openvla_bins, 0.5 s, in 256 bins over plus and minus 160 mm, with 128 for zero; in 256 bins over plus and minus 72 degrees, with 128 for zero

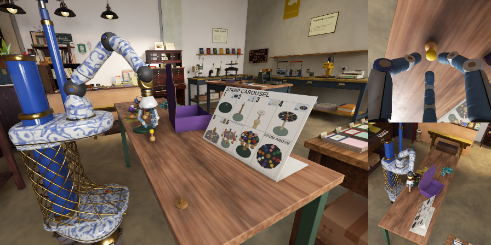R -174 9 874, 4 95 31, 92 -16 37, 32, tips 0 -24 147, 20 12 147, -21 12 146. Base. Camera 1191, -4 -95 -32

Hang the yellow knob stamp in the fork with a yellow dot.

130 146 136 128 128 128 44 128 130 128 126 127 128 130 127 128 128 128 128
